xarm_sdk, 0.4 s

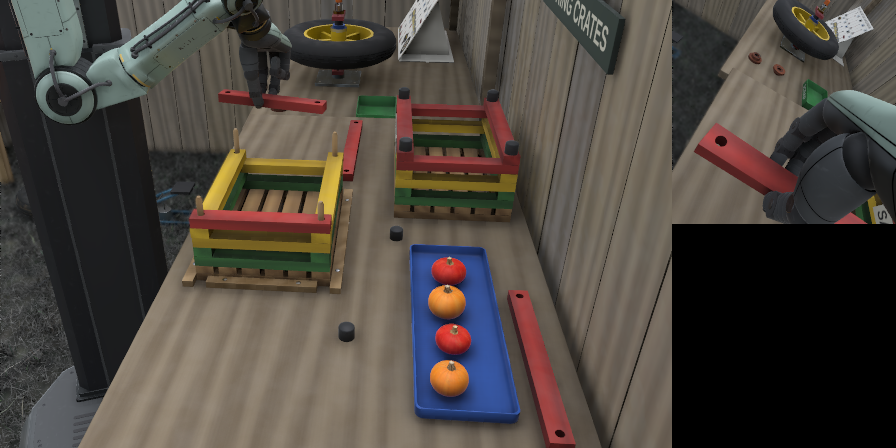R 17 365 1032, 0 -1 -100, -83 56 -1, 24, tips 19 34 148, 31 77 150, 9 77 150, -14 52 68. Base. Camera 1253 137 1483, -82 25 -52, 29 96 0
arm.set_servo_cartesian([17.3, 365.1, 1032.0, -179.7, -0.2, -123.9])
arm.set_gripper_position(178)
arm.move_thumb(19.2, 34.0, 148.1)
arm.move_index(31.1, 76.9, 150.1)
arm.move_middle(8.6, 77.5, 149.7)
arm.move_ring(-13.6, 52.2, 67.5)
base.move(0.0, 0.0, 0.0)

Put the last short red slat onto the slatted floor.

arm.set_servo_cartesian([19.5, 365.1, 1031.9, -179.9, -0.3, -123.9])
arm.set_gripper_position(67)
arm.move_thumb(21.2, 58.0, 141.1)
arm.move_index(28.5, 63.1, 146.0)
arm.move_middle(7.8, 65.3, 144.7)
arm.move_ring(-13.6, 52.3, 67.6)
base.move(92.9, 5.1, 6.7)
